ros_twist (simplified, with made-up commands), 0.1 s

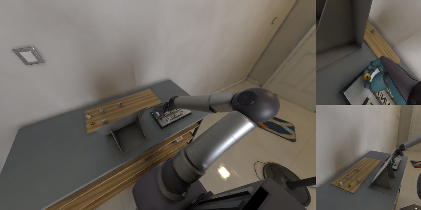R 433 -148 791, -1 0 -100, 92 38 -1, 19, tips 13 29 124, 23 62 125, 6 65 125, -10 41 57, -21 41 52. Base. Head -31 44. Camera 9 110 1411, 61 -36 -70, -51 -86 0

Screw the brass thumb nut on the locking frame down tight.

twist: {linear: {x: 0.007, y: 0.000, z: 0.005}, angular: {x: -0.01, y: 0.00, z: -0.65}}
gripper: {position: 0.004}
thumb: {thumb_x: 0.013, thumb_y: 0.000, thumb_z: 0.002}
index: {index_x: 0.000, index_y: 0.000, index_z: 0.000}
middle: {middle_x: 0.000, middle_y: 0.000, middle_z: 0.000}
ring: {ring_x: -0.003, ring_y: 0.012, ring_z: -0.009}
little: {little_x: -0.004, little_y: 0.009, little_z: -0.008}
cmd_vel: {linear: {x: 0.000, y: 0.000}, angular: {z: 0.00}}
head: {pan: 0.00, tilt: 0.00}
